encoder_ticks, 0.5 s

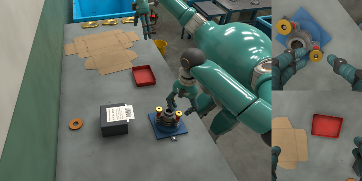R joints 150 87 -84 107 126 -109 -33, 400 -258 272, 0 0 -100, 0 100 0, 126, tips 0 -75 146, 12 74 147, -12 74 147. L joints 113 71 -57 117 -71 103 -162, 426 169 138, 1 0 -100, -54 84 0, 36, tips 0 27 146, 12 -26 147, -12 -26 147. Torso joints 386. Base. Camera 772 549 715, -27 -66 -70, -92 40 -1
3754,3043,1090,3270,3478,804,1675,126,0,-75,146,12,74,147,-12,74,147,3339,2859,1397,3383,1236,3220,206,36,0,27,146,12,-26,147,-12,-26,147,386,0,0,2048

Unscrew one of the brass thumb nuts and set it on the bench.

3754,3043,1090,3270,3478,804,1675,126,0,-75,146,12,74,147,-12,74,147,3330,2864,1396,3387,1229,3214,199,37,0,27,146,12,-26,147,-12,-26,147,386,0,0,2048
